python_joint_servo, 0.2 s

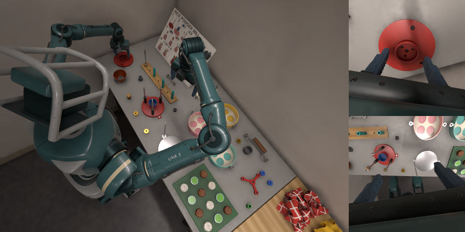R joints 124 29 -98 87 -61 100 -121, 451 -116 382, 0 0 -100, 0 -100 0, 110. L joints 91 53 -116 63 100 -66 48, 538 460 51, 4 4 -100, -64 77 0, 72. Torso joints 399. Base. Camera 54 -354 1020, 37 23 -90, 68 -73 9
right.servo_j([2.156, 0.500, -1.702, 1.524, -1.065, 1.746, -2.105])
right.gripper.move(0.110)
left.servo_j([1.586, 0.930, -2.027, 1.096, 1.749, -1.149, 0.833])
left.gripper.move(0.072)
torso.move(0.399)
base.move(0.000, 0.000, 0.000)

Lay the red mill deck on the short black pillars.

left.servo_j([1.548, 0.916, -2.020, 1.070, 1.751, -1.123, 0.824])
